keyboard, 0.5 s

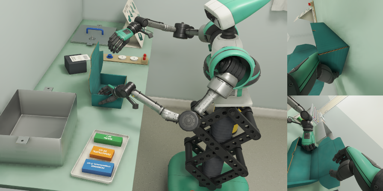R -97 766 1674, -49 86 -14, -44 -39 -81, 29, tips 15 25 125, 20 69 125, 4 69 125, -13 70 122, -27 72 109. L -152 968 1462, -79 61 -2, -7 -13 -99, 4, tips 13 -34 124, 20 -53 125, 4 -52 124, -13 -51 120, -27 -54 109. Base. Camera 1814, 4 53 85, 100 -7 0

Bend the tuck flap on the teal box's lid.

R> a56 r60 s39 k11 e28 l9 index 1 0 1 L> x4 thumb 2 -1 0
